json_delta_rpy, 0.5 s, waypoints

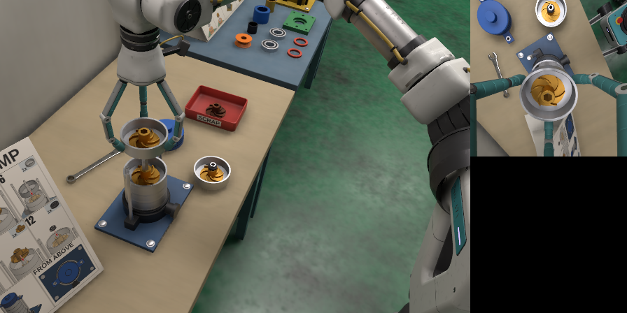R 601 -109 1000, 0 0 -100, -44 90 0, 82, tips 0 -47 199, 41 24 199, -41 24 199. Base. Camera 328 430 1573, 12 -69 -71, -95 -29 12

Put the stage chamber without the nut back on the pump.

{"arm": {"position": {"x": 0.4, "y": 0.6, "z": -26.7}, "grip": 0.38, "thumb": {"thumb_x": 0.0, "thumb_y": 19.4, "thumb_z": -2.6}, "index": {"index_x": -23.7, "index_y": -14.6, "index_z": -4.7}, "middle": {"middle_x": 23.6, "middle_y": -14.1, "middle_z": -4.8}}, "base": {"forward": -0.4, "left": -0.4, "turn_left": 0.0}}
